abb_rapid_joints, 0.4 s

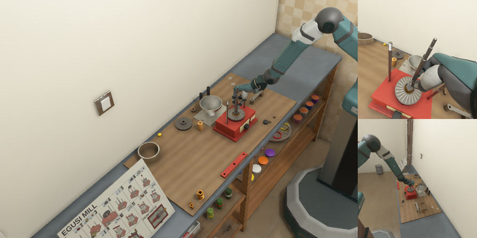R joints 67 42 112 -19 33, 315 -532 160, 38 -5 -92, -6 -100 4, 0, tips 15 34 124, 16 54 126, 6 40 64. Torso joints 739. Base. Camera 1399 181 1378, -49 -51 -71, -66 74 -8
MoveAbsJ [67.4,42.4,112.4,-19.1,33.0], vmax, fine, tool0;
g_MoveTo 0.0;
Set_thumb [14.8,33.9,124.1];
Set_index [16.2,54.1,125.7];
Set_middle [5.7,40.2,63.8];
Set_torso [738.7];
Set_base [0.0,0.0,0.0];

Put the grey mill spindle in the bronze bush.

MoveAbsJ [67.4,43.7,112.2,-20.2,33.0], vmax, fine, tool0;
Set_thumb [17.2,48.4,118.7];
Set_index [18.9,38.3,119.4];
Set_middle [5.7,40.1,63.5];
